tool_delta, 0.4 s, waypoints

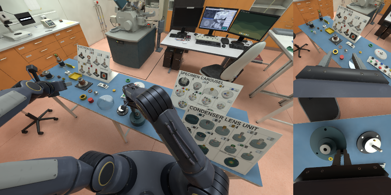R -97 656 414, 1 100 -1, -91 1 41, 9. L -473 395 418, -20 57 79, 97 0 24, 66. Base. Camera 726, 0 77 64, 100 0 0

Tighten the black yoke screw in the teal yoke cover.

R498501501499500596492 L500500500 B500500500
